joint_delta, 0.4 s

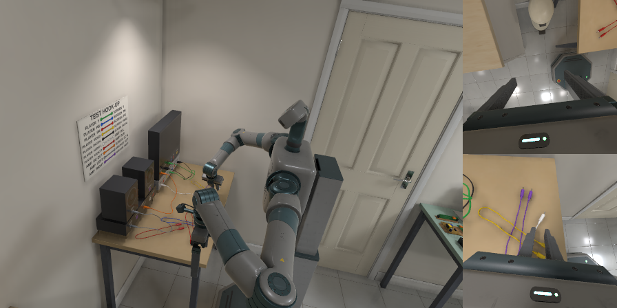R joints 62 52 -96 119 -124 107 173, 423 -402 854, -10 -54 -84, -98 18 0, 24. L joints 80 90 -68 142 -80 98 -127, 332 421 1116, 0 0 -100, 0 -100 0, 128. Torso joints 802. Base. Camera 209 1126 1918, 8 -88 -46, -98 -16 13

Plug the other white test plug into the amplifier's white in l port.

R394526655437512534507500 B500500500
